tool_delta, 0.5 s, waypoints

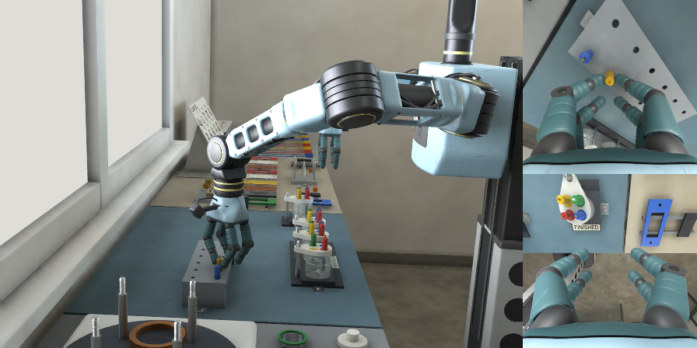R 208 341 1718, 0 100 0, 2 0 100, 55, tips 18 -35 131, 19 35 131, -19 36 131, -19 -35 131. L -55 434 1147, 0 100 0, -68 0 73, 12, tips 19 13 131, 19 -14 131, -19 -14 131, -19 14 131. Base. Camera 1313, 1 22 98, 100 -3 0

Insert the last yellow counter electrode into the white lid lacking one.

R500500500500500500501i500500500m500500500r500500500 L500501487500500500488t500494498i500509497m500509497r500491497 B500500500
